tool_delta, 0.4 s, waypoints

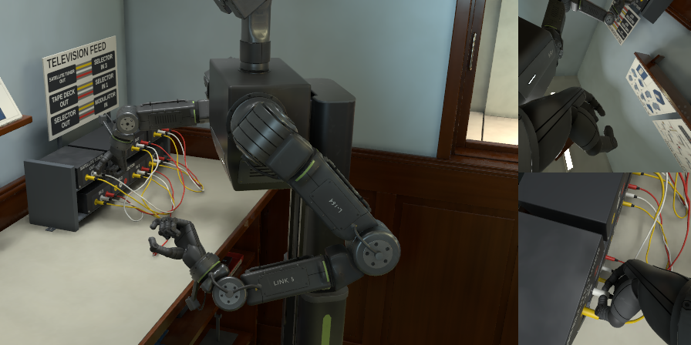R -451 751 1888, -64 64 -42, 29 71 64, 1, tips 14 29 90, 16 46 92, 6 38 52, -9 36 47, -18 35 43. L -199 601 1225, -89 -41 -22, 2 43 -90, 11, tips 14 -23 91, 14 -56 92, 6 -37 63, -8 -34 56, -18 -33 50. Base. Camera 892, 1 36 93, 100 -3 0

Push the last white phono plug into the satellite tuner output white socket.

R500500501501500500505t501496500i500504500m500500500r500499500l500500500 L500500500500500500500t500501500i500500500m500500500r500500499l501500499 B500500500
